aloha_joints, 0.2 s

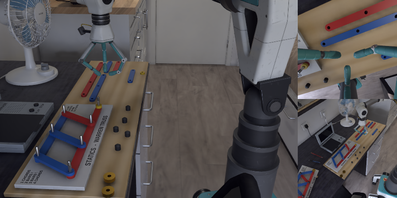R joints 115 69 -117 113 -88 79 18, 452 -296 67, -1 -1 -100, -90 -43 1, 31, tips 0 -22 167, 19 11 167, -19 11 168. Torso joints 256. Base. Camera 495 778 513, -16 -88 -44, -98 19 0
[2.013, 1.198, -2.039, 1.981, -1.543, 1.385, 0.311, 0.18, 0.000, -0.022, 0.167, 0.019, 0.011, 0.167, -0.019, 0.011, 0.168, 0.256, 0.000, 0.000, 0.000]

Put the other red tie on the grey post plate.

[2.023, 1.379, -2.031, 1.969, -1.575, 1.438, 0.309, 0.18, 0.000, -0.022, 0.167, 0.018, 0.011, 0.167, -0.019, 0.011, 0.168, 0.257, 0.000, 0.000, 0.000]
